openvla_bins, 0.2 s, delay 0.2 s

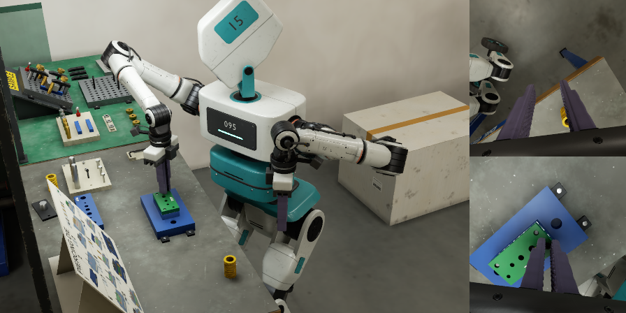R -223 101 1942, 2 86 51, 46 -46 76, 10. L 127 172 1629, 2 86 50, -11 50 -86, 39. Base. Camera 1994, -2 -86 -51

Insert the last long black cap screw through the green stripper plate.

128 127 127 128 128 128 46 128 128 128 128 128 128 79 128 128 128
